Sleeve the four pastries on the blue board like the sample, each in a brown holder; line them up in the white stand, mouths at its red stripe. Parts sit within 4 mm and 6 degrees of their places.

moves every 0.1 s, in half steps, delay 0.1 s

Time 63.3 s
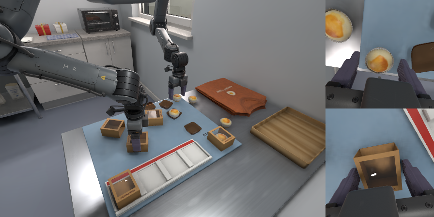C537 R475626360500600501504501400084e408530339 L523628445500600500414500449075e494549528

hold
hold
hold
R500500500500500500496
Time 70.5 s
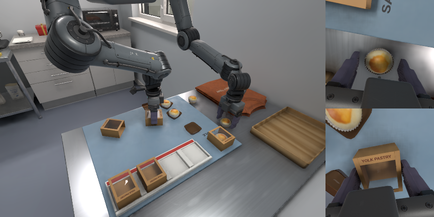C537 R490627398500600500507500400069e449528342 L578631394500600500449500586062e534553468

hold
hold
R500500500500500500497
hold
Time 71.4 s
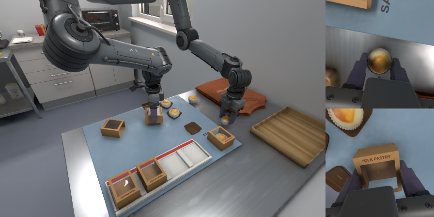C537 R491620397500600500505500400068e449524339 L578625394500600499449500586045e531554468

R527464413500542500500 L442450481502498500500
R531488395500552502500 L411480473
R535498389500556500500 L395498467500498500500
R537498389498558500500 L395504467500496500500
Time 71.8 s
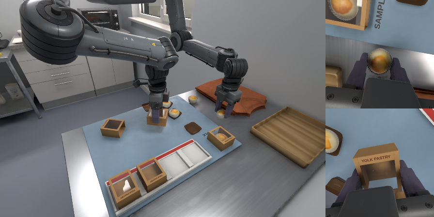C537 R497613377500600500471500404068e443518333 L563616390500600500448500585045e522556468

R537498389498558500500 L395504467500496500500
R537500389500556500500e495480488 L401504470500496500500
R537500389500556500500 L420504477
R537498393500554500500 L442502483500498502500
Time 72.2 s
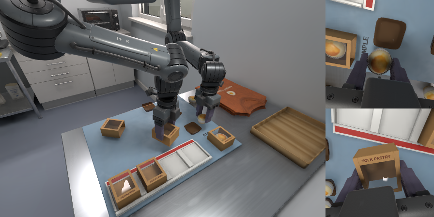C537 R504613356499600500437500422068e442516331 L543616383501600500445500584045e517556468

R529498415500544498500 L471502490
R521498440498530498500
R511500469498516500500
hold
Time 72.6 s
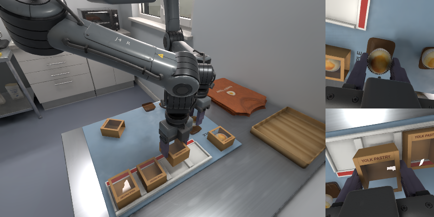C537 R511613336500600500414500448068e444514331 L535617381500600500445500583045e516556468

hold
R498500500
hold
hold
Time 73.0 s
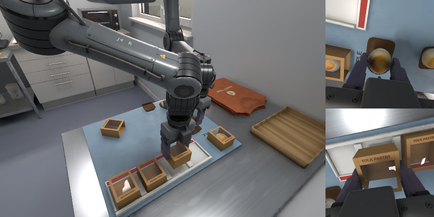C537 R511613335500600500414500449068e444514331 L535617381500600500445500583045e516556468

R500520500 L500516500
R500540500 L500532502500502500500
R498548502 L500536504
R498544502 L500534502
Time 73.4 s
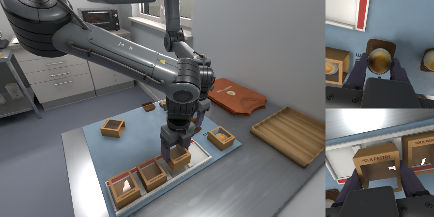C537 R511619335500600500414500449068e446517333 L535622381500600500445500584045e517556468

R500534500 L500528498
R500524500500500500516 L500520498500500498530
R500512500 L500510500
R500504500 L500504500
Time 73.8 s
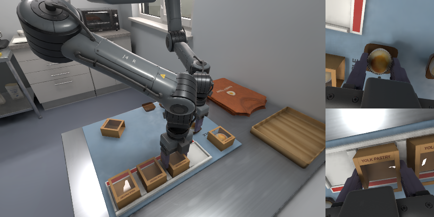C537 R511625336499600500414500449068e447519335 L535627381500600500446500584045e519556467

hold
hold
hold
R500500500
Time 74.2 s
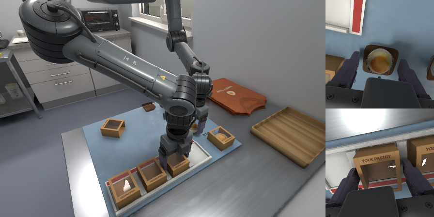C537 R511626336500600500414500449084e447520335 L535627381501600500446500584075e519556467

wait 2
R500476502e495484488 L500480502
R501452510500494500500 L501460510
R503452542500468500500 L507460540498492500500
R505466584500440500489 L514472577500482500500
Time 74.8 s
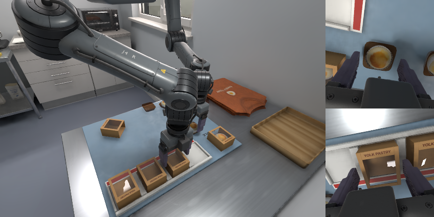C537 R511619337500600500417500445084e446516332 L535622383501600500445501583075e516557472

R508486618500422500500 L519488607502478502500
R508498626500414500500e539502515 L519498613500476500500
R510502624502412500500e552502522 L519502613500476500500
R510502624502410502500e559504529 L522502615502476500500
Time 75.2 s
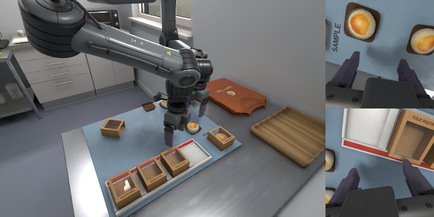C537 R512616359500600499455500411079e450516334 L539619402500600499433500575075e509559486

R508502624500410502500e563506539 L521502613502476500500
R508502624500412500500e566506545 L519502611500476500500
R508502622500414500500e569506552 L517500609500476500500
R508502616500418500500e567504557 L516500601502478500500
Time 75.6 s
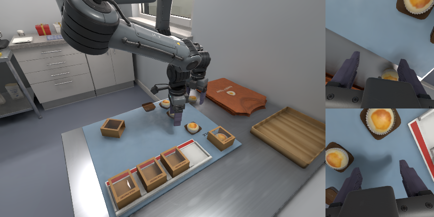C537 R514617390500600500530500405073e468518345 L544619430500600500419500559075e495557507

R508500594500434500500 L515500579500482500500
R505500564500454500500 L511502555500488500500
R500502530500476500500 L504502526
hold
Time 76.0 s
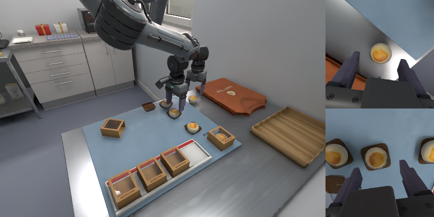C537 R516617408500600500569500427073e476518353 L546619446500600500413500549075e487554511

R500500498
L500500500
R500502500 L500502502
R496514496 L500518502
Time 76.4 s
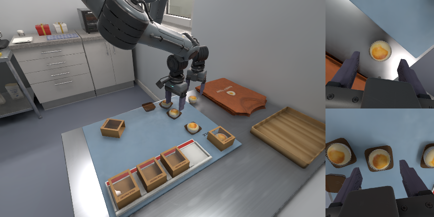C537 R516617408500600500569500428073e476518353 L547619446500600500413500549075e487554511

R491526491 L500536500
R489534489 L498542500
R491538493502502500500 L498542500
R496536496 L500532502
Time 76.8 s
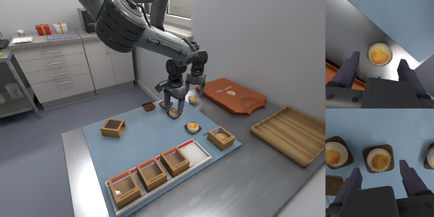C537 R514623406500600500569500428073e474521353 L546627446500600500413500549075e492554514

R498532498 L500522500500498500468e506500505
R500524498 L500512500
R498516498500500500485
hold
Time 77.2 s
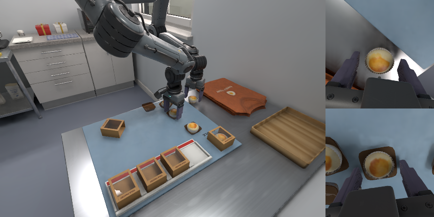C537 R513629406500600501568500427073e473523355 L546631446500600500413500549062e493554515

R500502502 L500500500
hold
R500502500
hold
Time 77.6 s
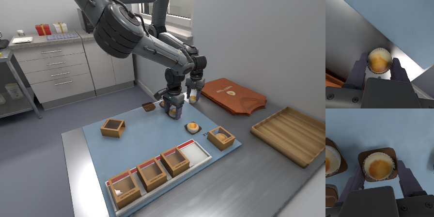C537 R513630406500600501568501427062e473524355 L546631446500600500413500549045e493554515

hold
R500500500498500500497 L500500500500500500497
hold
R500502500500500500500
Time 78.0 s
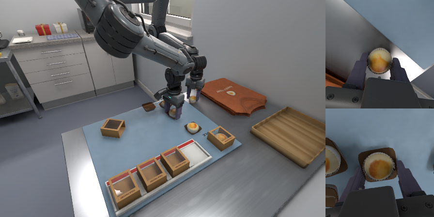C537 R513630406500600500568500427061e473524355 L546631446500600500413500549045e493554515

hold
hold
R500478500 L500478500
R498456496500502500500e504478482 L500454500
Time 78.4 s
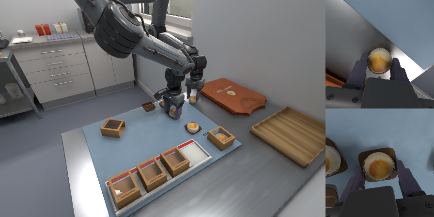C537 R513629406500600501568501427061e473524355 L546631446500600500413500549045e493554515

R490442479500516500500e491472465 L492434495500496498500
R476440458500534500500e470476450 L479428490500490498500
R462460433500554500500 L446450478500478500500
R451488414500570500500 L415478467500464502500
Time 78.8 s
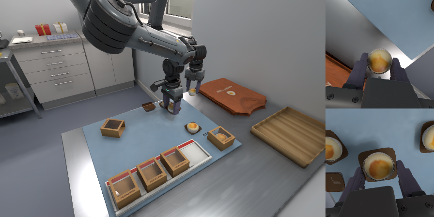C537 R509617397501600500548500412061e466518344 L541616444501600500409501541045e488553516

R444500406500578502500 L399496464500456502500
R444502406500578502500 L397502464500454500500
R446502406500578500500e406488456 L399502462500454500500
R448500404500578500500e408482461 L397504462500454500500
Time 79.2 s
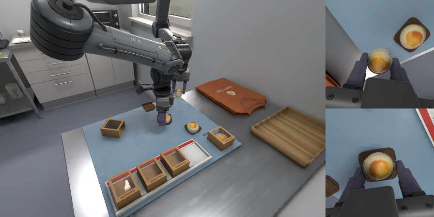C537 R497617377500600500491500400061e445517333 L518616436501600500400501508045e503552525

R446500404500578500500e409484469 L394504461498454502500
R446502406500578500500e410484477 L397504462498454502500
R446502408500578500500e416482483 L397504462500456502500
R448500410500574500500 L405504464500458500500
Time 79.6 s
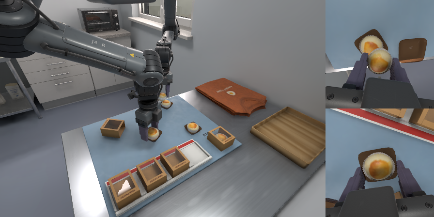C537 R485617356500600500436500423061e425513327 L495616428500600500404500473045e516555516

R458500427500560500500 L423502470500464500500
R472500450500540500500 L446500480500476500500
R488500477500520500500 L473500490500488502500
R498500494498506500500
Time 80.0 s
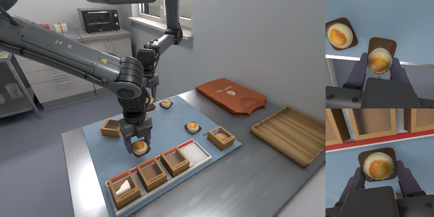C537 R478617344500600500415500448061e416511326 L483617424501600500410501456045e518557507

hold
R500500502500500500500
R500502498 L500502500
R500512498 L500516500
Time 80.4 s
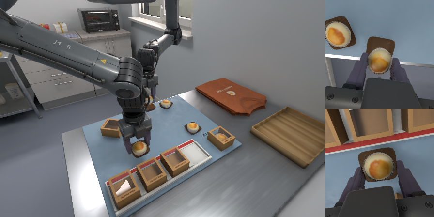C537 R478617344500600500414500449061e416511326 L483617423500600500411500455045e517557507

R502526500 L500532500
R502534500 L500538500
R502534498 L500536500
R503532492 L500528500
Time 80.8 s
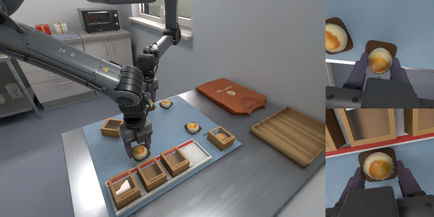C537 R478624344500600500414500449061e417514328 L483625423500600500411500455045e515558507

R509526485 L500518500500500500530
R512516479 L502510500
R514506477e518498499 L502504500
R514502477e516494497
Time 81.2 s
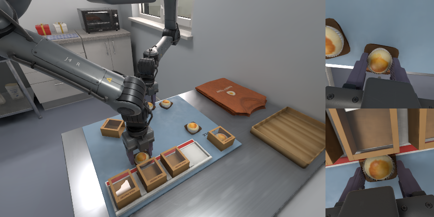C537 R480628340500600500414500449061e420516328 L483627424500600500411500455049e515558507

R514500479
R509500487 L500500500
R503500492500500500513
R502500496
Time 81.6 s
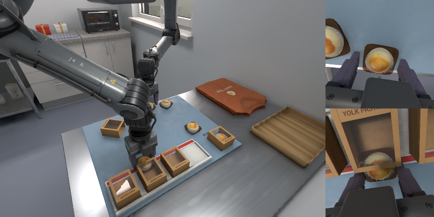C537 R482628337500600500414500449061e422515328 L483627423500600500411500455075e515558507

R502500496
hold
hold
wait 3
R498476502
